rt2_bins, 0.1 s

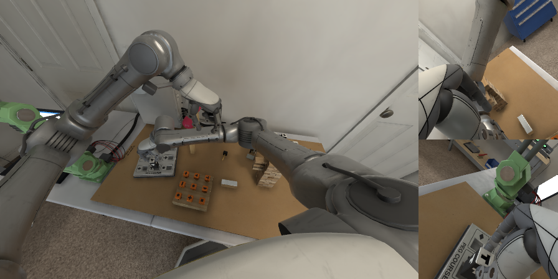R 592 127 108, 0 0 -100, 27 96 0, 11, tips 15 31 134, 17 69 135, 7 49 68, -11 47 60. L 441 -114 390, 0 0 -100, 51 86 0, 18, tips 15 -27 134, 16 -75 135, 7 -47 80, -11 -43 71. Base. Head -18 48. Camera 132 -24 697, 63 -21 -75, -31 -95 0

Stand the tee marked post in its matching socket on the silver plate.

0 127 128 126 128 128 128 255 128 128 128 128 128 128 128 128 128 128 128 128 128 128 128 128 128 128 212 128 128 128 128 128 128 128 128 128 128 128 128 128 128 128 128 128
